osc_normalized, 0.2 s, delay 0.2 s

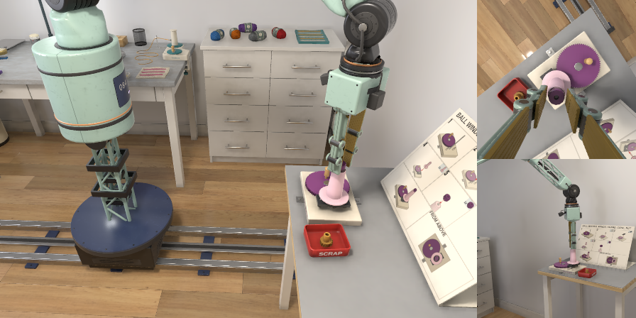R 870 -482 955, 0 0 -100, 70 71 0, 38. Camera 646 -1202 1457, -4 82 -58, 100 5 0

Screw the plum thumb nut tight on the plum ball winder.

[0.000, 0.000, 0.000, 0.000, 0.000, 0.000, 1.00]
